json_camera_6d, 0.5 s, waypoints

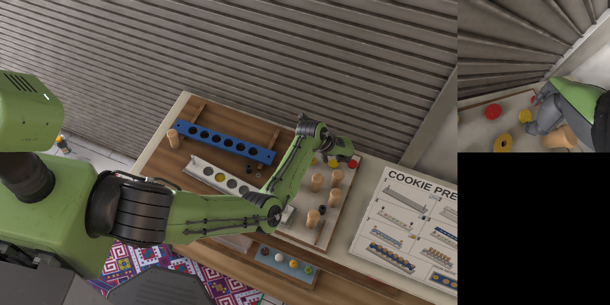R 334 18 1334, 4 52 85, 98 -17 6, 24, tips 15 19 124, 15 74 126, 6 43 74, -10 40 66. Base. Camera 1210, -4 -52 -85
{"arm": {"position": [0.334, 0.018, 1.334], "rotation": [-0.180, -0.834, 0.521, 0.983, -0.173, 0.061], "gripper": 0.024, "thumb": [0.015, 0.019, 0.124], "index": [0.015, 0.074, 0.126], "middle": [0.006, 0.043, 0.074], "ring": [-0.010, 0.040, 0.066]}, "base": [0.000, 0.000, 0.000]}

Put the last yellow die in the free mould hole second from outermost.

{"arm": {"position": [0.336, 0.033, 1.359], "rotation": [-0.243, -0.820, 0.518, 0.969, -0.227, 0.095], "gripper": 0.024, "thumb": [0.015, 0.019, 0.124], "index": [0.015, 0.074, 0.126], "middle": [0.006, 0.044, 0.074], "ring": [-0.010, 0.040, 0.066]}, "base": [0.000, 0.000, 0.000]}
